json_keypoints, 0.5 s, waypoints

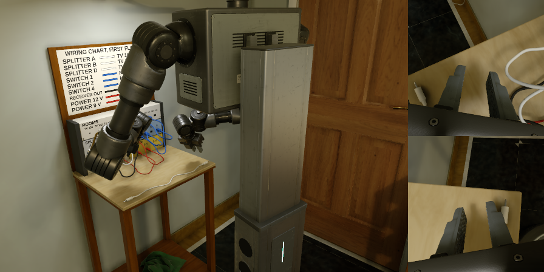R 478 -114 75, 29 -53 -79, -87 -49 0, 27. L 462 294 124, 24 48 -84, 89 -45 0, 29. Base. Camera -684 632 656, 78 -53 -35, -57 -82 -3
{"right": {"points": [443.1, -49.6, 169.8, 498.6, -102.3, 74.5, 457.7, -125.1, 74.8]}, "left": {"points": [433.0, 236.3, 224.7, 484.1, 283.4, 123.9, 440.5, 305.3, 123.8]}, "base": [0.0, 0.0, 0.000]}

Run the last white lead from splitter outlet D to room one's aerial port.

{"right": {"points": [419.5, -51.6, 134.7, 463.0, -117.2, 41.1, 418.0, -130.3, 41.1]}, "left": {"points": [369.7, 240.1, 151.2, 388.3, 291.3, 41.6, 339.7, 286.3, 41.9]}, "base": [0.2, 0.0, 0.000]}
